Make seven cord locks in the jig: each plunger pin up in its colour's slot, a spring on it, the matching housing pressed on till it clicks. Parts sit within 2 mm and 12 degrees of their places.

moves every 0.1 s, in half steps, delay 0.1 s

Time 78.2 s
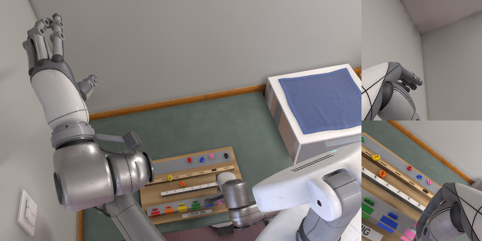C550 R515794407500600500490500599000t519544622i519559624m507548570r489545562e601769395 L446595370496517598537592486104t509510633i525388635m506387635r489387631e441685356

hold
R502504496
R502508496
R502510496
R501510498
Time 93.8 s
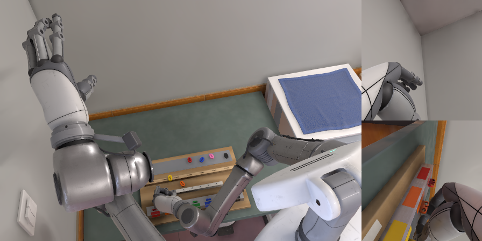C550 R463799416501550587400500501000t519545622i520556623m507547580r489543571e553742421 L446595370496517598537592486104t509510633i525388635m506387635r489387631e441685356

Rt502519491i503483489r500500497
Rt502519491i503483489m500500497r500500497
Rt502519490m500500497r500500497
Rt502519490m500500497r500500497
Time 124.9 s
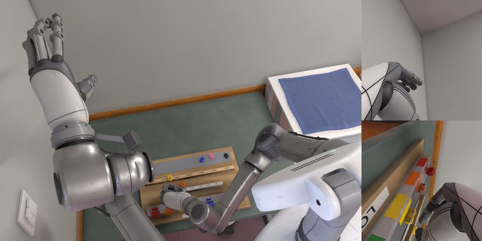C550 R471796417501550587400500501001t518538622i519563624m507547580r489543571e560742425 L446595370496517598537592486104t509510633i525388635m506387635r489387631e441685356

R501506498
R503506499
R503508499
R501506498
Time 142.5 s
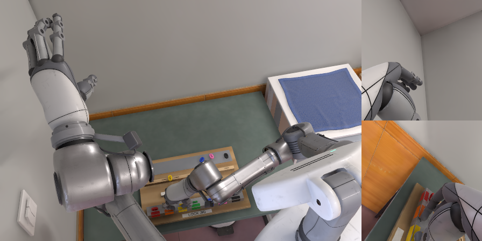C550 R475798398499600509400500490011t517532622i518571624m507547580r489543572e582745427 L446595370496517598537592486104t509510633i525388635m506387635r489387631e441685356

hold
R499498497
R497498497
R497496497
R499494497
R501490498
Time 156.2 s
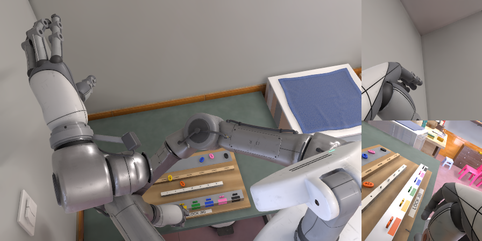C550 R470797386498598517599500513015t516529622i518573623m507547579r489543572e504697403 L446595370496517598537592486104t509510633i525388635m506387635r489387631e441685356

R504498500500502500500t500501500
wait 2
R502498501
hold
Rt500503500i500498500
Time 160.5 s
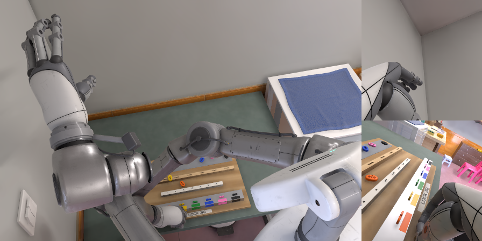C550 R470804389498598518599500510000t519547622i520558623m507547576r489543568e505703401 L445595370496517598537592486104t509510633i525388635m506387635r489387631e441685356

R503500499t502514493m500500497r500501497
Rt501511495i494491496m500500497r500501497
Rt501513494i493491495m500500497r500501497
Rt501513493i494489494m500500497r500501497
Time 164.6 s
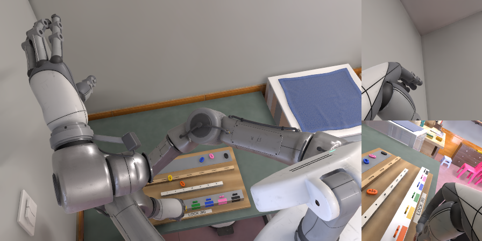C550 R471793393498598518599501510000t519546623i519557624m507549567r489546561e506694407 L445595370496517599537592486104t509510633i525388635m506387635r489387631e441685356

R514498581t497508496
R515498590500496500500t497508496
R517498591t497508496
R516498593500498500500t497508496
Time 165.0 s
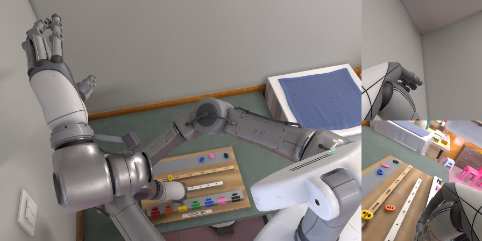C550 R473793411497598517599500513000t519546623i519557624m507549567r489546561e512692416 L446595370496517598537592486104t509510633i525388635m506387635r489387631e441685356

R517498591500498500500t497508496
R517498591500496500500t497508496
R516498593t497508496
R516498593502498501500t497508496
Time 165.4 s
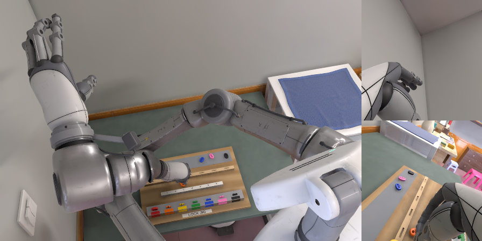C550 R476793431497599516599500514000t519546623i519557624m507549567r489546561e517692422 L446595370496517598537592486104t509510633i525388635m506387635r489387631e441685356

R515500584502498501500t497508496
R512502570502496501500t497508496
R509510547t498509496i502493496
R505520524t498509496
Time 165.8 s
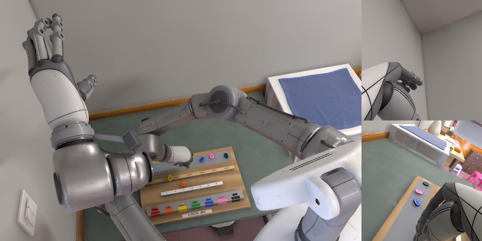C550 R479795446497599517599500516000t519546623i520557624m507549567r489546561e521694425 L446595370496517598537592486104t509510633i525388635m506387635r489387631e441685356

R503526508t498509496
R503528499t497508496i500494496
R502522496t497508496
R501514498t497508496
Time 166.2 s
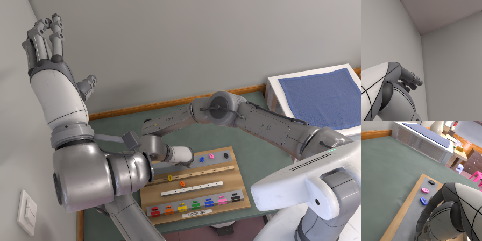C550 R479800447497599517599500516000t519546623i519557623m507549567r489546561e520699423 L446595370496517598537592486104t509510633i525388635m506387635r489387631e441685356

R503506499t497508497
Rt497508497
Rt497508497
Rt497508496
Rt497507496
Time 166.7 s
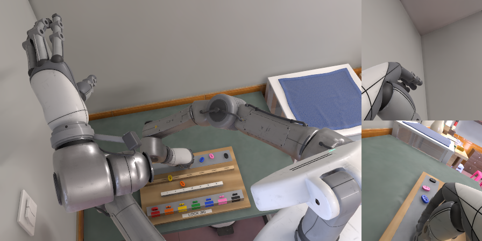C550 R479801447497598517599500516000t519547623i519558623m507549567r489546561e520700423 L446595370496517598537592486104t509510633i525388635m506387635r489387631e441685356

R501500498t497507496
R499502497t497508497
R499504497t497508497
R501506498t497508497
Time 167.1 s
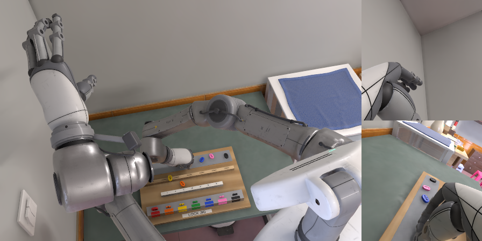C550 R478802447497598517599500516000t519547623i519558623m507549567r489546561e520701422 L446595370496517598537592486104t509510633i525388635m506387635r489387631e441685356

R503506497t497508497
Rt497507497
R503500499t497507496
R503500499t497507496
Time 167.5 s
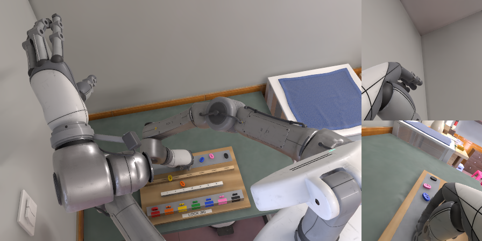C550 R478803447497598517599500516000t519547623i519558623m507549567r489546561e520702422 L446595370496517598537592486104t509510633i525388635m506387635r489387631e441685356

Rt499504498i501496498
Rt500501500i500500501
Rt500499500i500501500
hold
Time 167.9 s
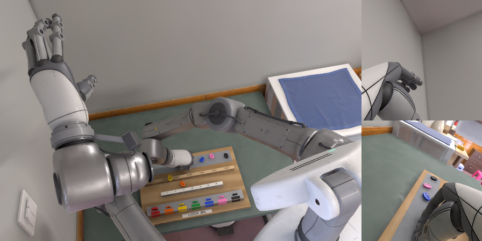C550 R478804447497598517599500516000t519546623i520558624m507549567r489546561e520702422 L446595370496517598537592486104t509510633i525388635m506387635r489387631e441685356

Rt500498500i500502500m500500501r500499501
Rt499493500i499505500m500499506r500498505
Rt499491500i499508500m500498508r500497507
Ri499506500m499498508r500498507
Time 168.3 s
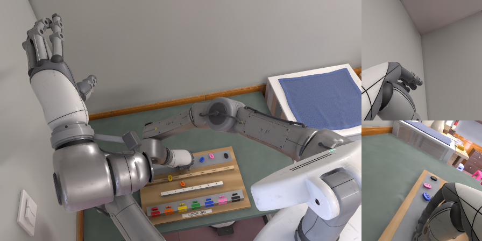C550 R478804447497598517599500516000t518542623i519562624m507548571r489545563e520702422 L446595370496517598537592486104t509510633i525388635m506387635r489387631e441685356

Ri500502500m499500505r500499506
Rm499500505
Rm500500502
R503492499m500500502r500500501
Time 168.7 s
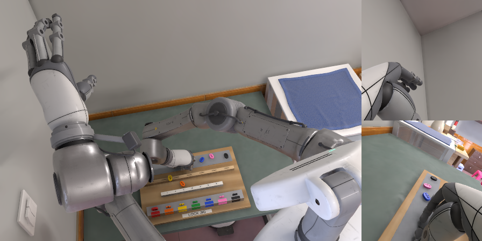C550 R478804447497598517599500516004t517536623i519566624m506547578r489543570e520702422 L446595370496517598537592486104t509510633i525388635m506387635r489387631e441685356

R503484499t499497500i499503500m500501501
R502476496t499494499i499506500
R503460493
R505440489m500500501
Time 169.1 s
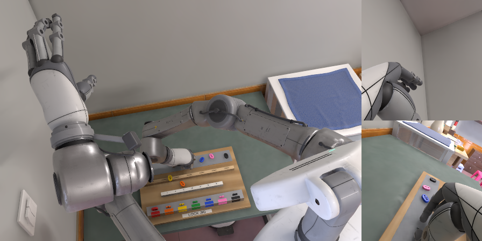C550 R478800447497598517599501516010t517533622i518569624m507547580r489543571e520697424 L446595370496517598537592486104t509510633i525388635m506387635r489387631e441685356

R505422487
R504412484
R504424484
R505450489e499462502
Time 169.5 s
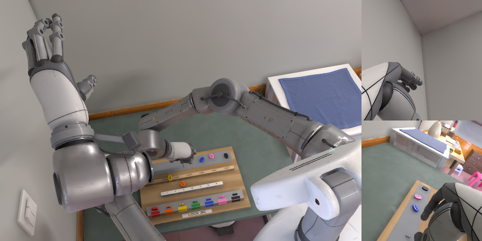C550 R479784444496598518599501517013t516530622i518572624m507547580r489543571e523683428 L446595370496517598537592486104t509510633i525388635m506387635r489387631e441685356

R502476494
hold
hold
R503498499
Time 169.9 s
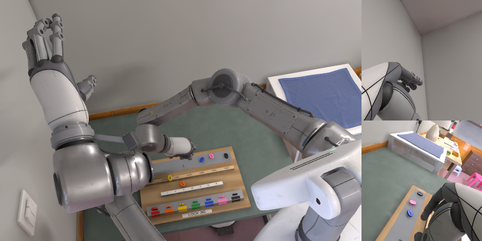C550 R479780443497598517599501516013t516530622i518572624m507547580r489543571e522680428 L446595370496517598537592486104t509510633i525388635m506387635r489387631e441685356

hold
R502498496
R499506487494502504500
R494520472484504508500
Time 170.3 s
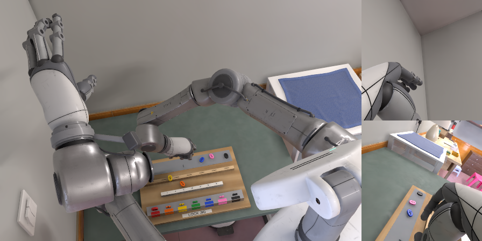C550 R479780442496599516599502516013t516530622i518572624m507547580r489543571e523681428 L446595370496517598537592486104t509510633i525388635m506387635r489387631e441685356

R491532453474506515500e513522510
R482540434464510524500e522528515
R471540417454516533500e532534522
R458536407445522540500e540542525
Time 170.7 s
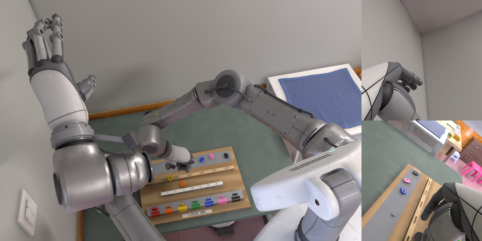C550 R474788428481598492598520506013t516530622i518572624m507547580r489543571e527686432 L446595370496517598537592486104t509510633i525388635m506387635r489387631e441685356

R442522403442530547500e545550527
R428504408439540555500e559554531
R413480428438550561500e567558532
R407460464442562563500e574564530
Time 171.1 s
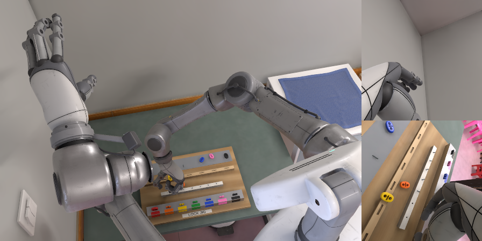C550 R457789409442574466581548466013t516530622i518572624m507547580r489543571e538695437 L446595370496517598537592486104t509510633i525388635m506387635r489387631e441685356

R407444512445576560500e584566528
R416438563449590555500e590566524
R437446612456600545500e595570517
R472466653461608532500e594566513
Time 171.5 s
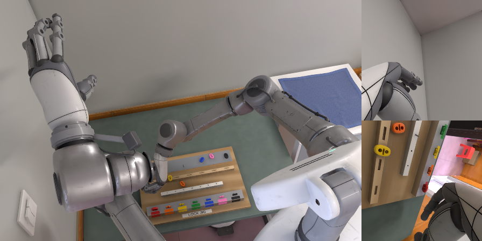C550 R438777421407538495524547415013t516530622i518572624m507547580r489543571e555707443 L446595370496517598537592486104t509510633i525388635m506387635r489387631e441685356

R511492679463612517500e595560506
R546522679461610499500e584558500
R560538643453604487500e563554493
R545536585440594482500e533546488
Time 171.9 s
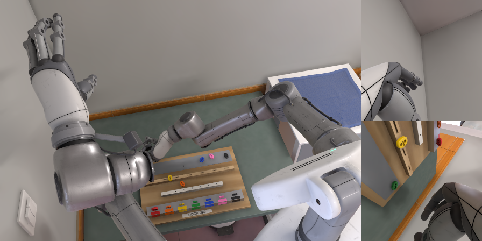C550 R444780458426544551454521414013t516530622i518572624m507547580r489543571e571716444 L446595371496517598537592486104t509510633i525388635m506387635r489387631e441685356

R519524532428584479500e502536484
R509516499423574477500e485530483
R523512496426566474500e488524487
R549514503430556471500e501520492
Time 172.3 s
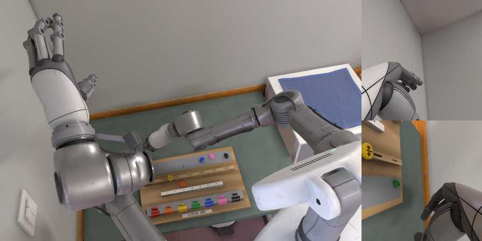C550 R450786462466581547415495447013t516530622i518572624m507547580r489543571e572722441 L446595370496517598537592486104t509510633i525388635m506387635r489387631e441685356

R568514504437546470500e513516495
R573508495443534470500e517512496
R569500485448524474500e516508498
R561494473451516478500e513506499
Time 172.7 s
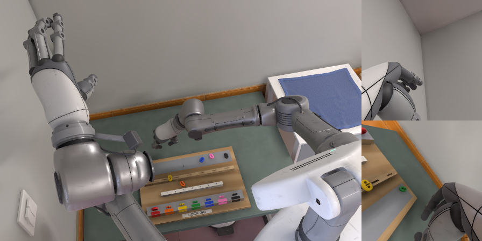C550 R466789460493599513404496474013t516530622i518572624m507547580r489543571e577725440 L446595371496517598537592486104t509510633i525388635m506387635r489387631e441685356

R548486468457510483500e510506497
R538482470464506487500e507504499
R527484476473502491500e503502499
R520488482481500492500e498502499
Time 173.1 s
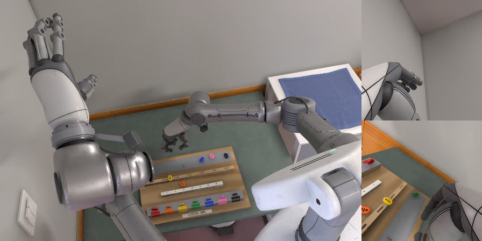C550 R474787453502599487402499479013t516530622i518572624m507547580r489543571e580726440 L446595370496517598537592486104t509510633i525388635m506387635r489387631e441685356

R511492489491500496500
hold
hold
hold
hold
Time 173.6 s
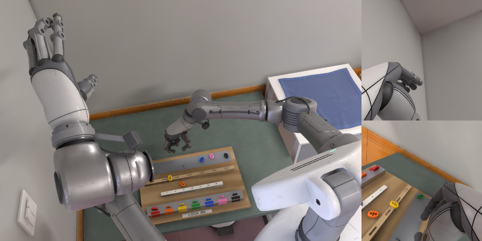C550 R476786452504598483402500479013t516530622i518572624m507547580r489543571e581726440 L446595370496517598537592486104t509510633i525388635m506387635r489387631e441685356

R499496497
R497496497
hold
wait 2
R502502496
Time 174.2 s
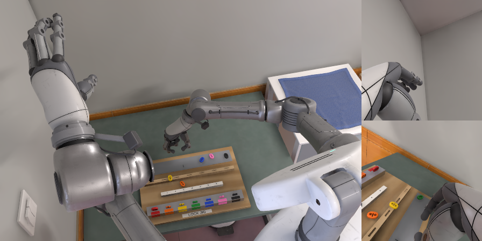C550 R475786452504598483402500479013t516530622i518572624m507547580r489543571e580726440 L446595370496517598537592486104t509510633i525388635m506387635r489387631e441685356

R504510495
R507524494
R509536495
R509544495500502500500
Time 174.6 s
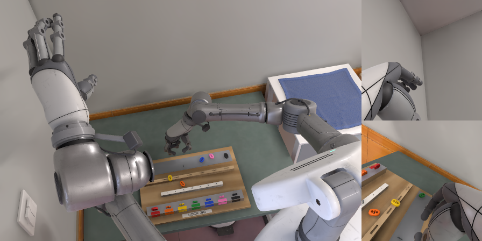C550 R476790452504598483402500479013t516530622i518572624m507547580r489543571e581729439 L446595370496517598537592486104t509510633i525388635m506387635r489387631e441685356

R509542493
R507528494
R503514497
R503506497
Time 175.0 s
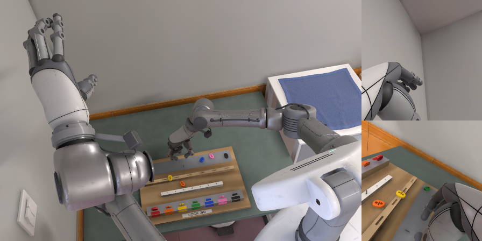C550 R478797451504598483402500480013t516530622i518572624m507547580r489543571e581732437 L446595370496517598537592486104t509510633i525388635m506387635r489387631e441685356

hold
R501498498
hold
Rt500501500i500498500
R502498496t501504500i501495500
R500500494
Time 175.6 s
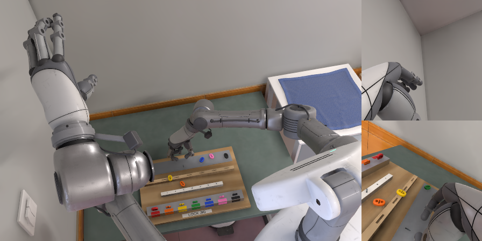C550 R478798451504598483402500480013t516531622i518571624m507547580r489543571e581732437 L446595370496517598537592486104t509510633i525388635m506387635r489387631e441685356

R502502490500502500500t500504501i500495500
R503504488t500501501i500499500
R503506488500504500500t500503499i500496498m500500499
R503506488t500502500i500498500m500500499
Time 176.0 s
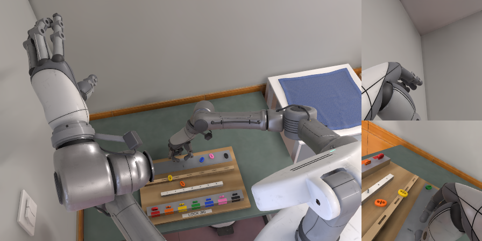C550 R478799450503598483402500481007t517535623i519567624m507547580r489543571e582733436 L446595370496517598537592486104t509510633i525388635m506387635r489387631e441685356

R502504490t500504499i500497499
R503504493t501507498i501494498m500500498r500501498
R502508494t500501500i500499500m500500501r500500501
R502512496t500499501i500501501r500500501
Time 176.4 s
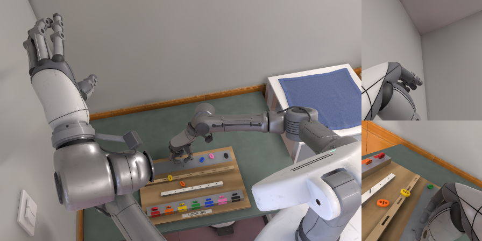C550 R478801448503598483402500482000t518540621i519562622m507547578r489544570e583734436 L446595370496517598537592486104t509510633i525388635m506387635r489387631e441685356

R501514498
R499512497
R499508497t500499500
R502504496
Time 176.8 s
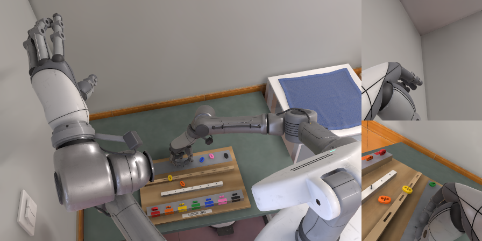C550 R478804448503598482402500482002t518538622i519564624m507547580r489543572e582735435 L446595370496517598537592486104t509510633i525388635m506387635r489387631e441685356

R502502496
hold
R499502497
Rt500502500i499499500
